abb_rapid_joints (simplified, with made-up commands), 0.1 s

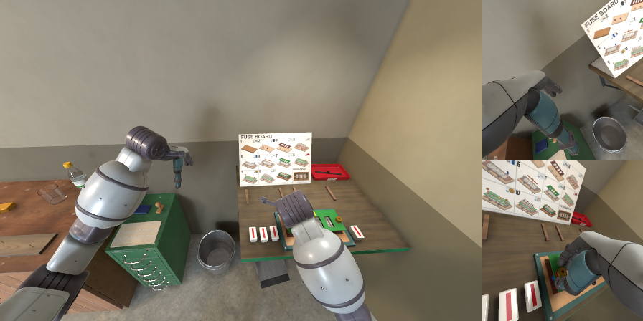R joints 22 18 -25 129 -12 -111 54, 536 -167 81, -1 -1 -100, 84 -55 0, 28, tips 22 35 153, 34 82 155, 9 83 154. L joints 37 37 -12 119 33 -96 26, 649 298 211, 0 0 -100, -100 0 0, 119, tips 21 13 152, 30 -130 154, 6 -130 154. Torso joints 549. Base. Camera 140 6 683, 79 6 -61, 8 -100 0
T_ROB_R: MoveAbsJ [22.0,18.0,-25.2,128.8,-11.7,-111.3,53.5], v10, fine, tool0;
T_ROB_R: g_MoveTo 27.6;
T_ROB_R: Set_thumb [21.5,34.6,153.1];
T_ROB_R: Set_index [33.5,82.1,154.8];
T_ROB_R: Set_middle [8.9,83.2,154.4];
T_ROB_L: MoveAbsJ [37.4,37.3,-11.6,119.2,33.2,-96.5,26.0], v10, fine, tool0;
T_ROB_L: g_MoveTo 119.0;
T_ROB_L: Set_thumb [21.4,13.5,151.9];
T_ROB_L: Set_index [30.0,-129.6,153.6];
T_ROB_L: Set_middle [5.8,-130.1,154.5];
Set_torso [549.2];
Set_base [0.0,0.0,0.0];

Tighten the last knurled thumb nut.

T_ROB_R: MoveAbsJ [22.0,18.1,-24.9,128.5,-11.5,-110.9,53.4], v20, fine, tool0;
T_ROB_R: g_MoveTo 26.8;
T_ROB_R: Set_thumb [21.6,34.5,153.1];
T_ROB_R: Set_index [33.3,82.1,154.8];
T_ROB_R: Set_middle [8.9,80.8,154.4];
Set_base [0.1,0.1,0.0];
